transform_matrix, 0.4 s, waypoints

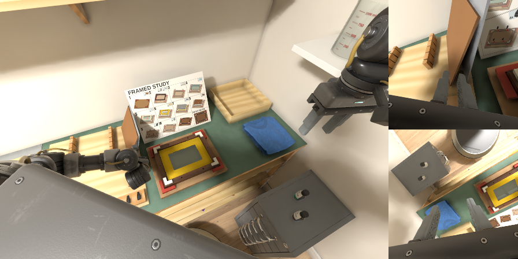R 450 -170 461, 0 0 -100, -42 91 0, 50. L 382 441 82, 54 67 -50, 45 -74 -50, 16. Base. Head 20 52. Camera 121 26 769, 58 21 -79, 34 -94 0
right matrix: -0.908 -0.418 -0.004 0.450 -0.418 0.908 -0.001 -0.170 0.004 0.001 -1.000 0.461; gripper: 0.050
left matrix: 0.709 0.450 0.543 0.382 -0.048 -0.738 0.673 0.441 0.704 -0.503 -0.502 0.082; gripper: 0.016
base: 0.000 0.000 0.000
head: 0.348 0.907

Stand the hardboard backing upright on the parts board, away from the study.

left matrix: 0.710 0.442 0.548 0.410 -0.059 -0.738 0.672 0.460 0.702 -0.509 -0.498 0.077
head: 0.347 0.907
